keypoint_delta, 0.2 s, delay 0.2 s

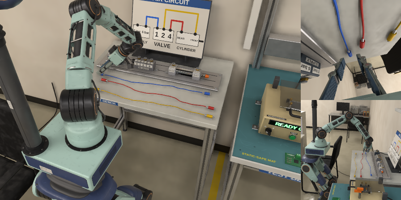R -263 869 1269, -67 72 21, -29 0 -96, 40. Camera 911, -1 65 76, 100 1 0

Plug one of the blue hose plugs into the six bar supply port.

R494508501496501486505501515
